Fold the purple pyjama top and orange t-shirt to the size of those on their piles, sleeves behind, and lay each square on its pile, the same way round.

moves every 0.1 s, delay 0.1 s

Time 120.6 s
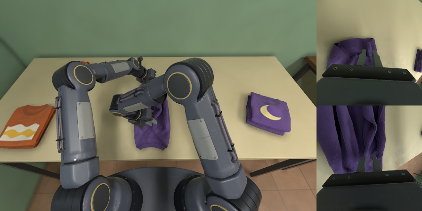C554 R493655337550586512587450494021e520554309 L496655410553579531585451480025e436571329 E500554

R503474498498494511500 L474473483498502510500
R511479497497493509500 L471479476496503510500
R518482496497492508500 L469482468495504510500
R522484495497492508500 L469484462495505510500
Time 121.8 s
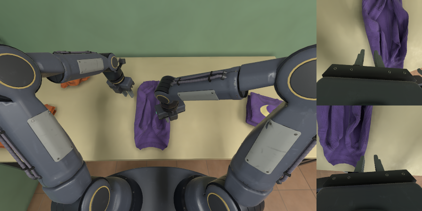C554 R517639333511599510593486533027e564536291 L460639364518598509592487463028e428540295 E500554

R520501493495485504500 L484501453497514508500
R520502493495485504500 L485502452497515508500
R518502493495485504500 L487503452497514508500
R518503494495485504500 L488504452497514508500
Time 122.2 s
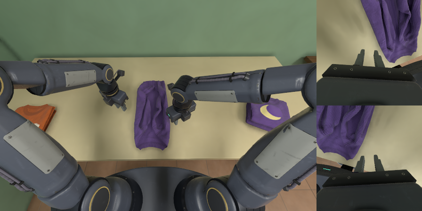C554 R526640330503600503583496556027e572536287 L453641342506600502582496443028e425535284 E500554

R515504495496488503500 L491504460498511507500
R511504496498492502500 L495503471498508505500
R505502497499495501500 L497502484499504503500
Re505502502 L499501494
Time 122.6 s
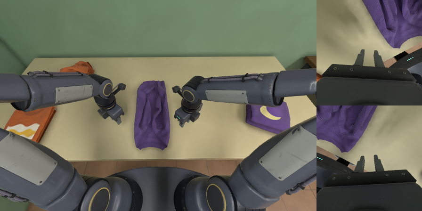C554 R530642329500600501576500565027e576537285 L451642332500600501576500435028e424533277 E500554

hold
R501500499
L500499499
hold
hold
